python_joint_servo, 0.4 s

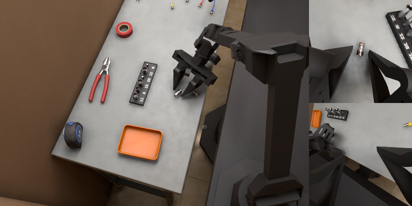R joints 54 3 116 10 26 -164, 313 -92 144, 27 51 -81, 56 -77 -30, 66. L joints 63 34 99 -34 74 -40, 326 197 13, 32 56 -76, 86 -51 -1, 32. Camera 235 586 735, 19 -40 -89, -95 -29 -8
right.servo_j([0.947, 0.054, 2.028, 0.179, 0.449, -2.869])
right.gripper.move(0.066)
left.servo_j([1.092, 0.595, 1.732, -0.600, 1.296, -0.700])
left.gripper.move(0.032)

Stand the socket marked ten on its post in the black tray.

left.servo_j([1.092, 0.599, 1.732, -0.601, 1.293, -0.691])
left.gripper.move(0.028)
